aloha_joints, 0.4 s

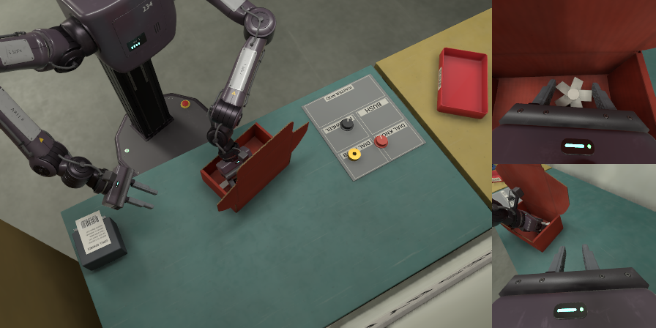R joints -15 137 -31 123 30 9 -75, 503 -313 964, 67 47 -57, 57 -82 0, 32. L joints 78 10 -99 77 -50 -43 -43, 621 -49 803, 65 -9 -76, -13 -99 0, 71. Torso joints 661. Base. Camera 989 -393 2078, -31 28 -91, 70 71 -2
[1.363, 0.176, -1.726, 1.349, -0.869, -0.744, -0.745, 0.64, -0.266, 2.399, -0.533, 2.144, 0.516, 0.153, -1.311, 0.29, 0.661, 0.000, 0.000, 0.000]

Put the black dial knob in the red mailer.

[1.365, 0.175, -1.723, 1.349, -0.873, -0.744, -0.744, 0.78, -0.266, 2.399, -0.533, 2.144, 0.516, 0.153, -1.311, 0.29, 0.661, 0.000, 0.000, 0.000]
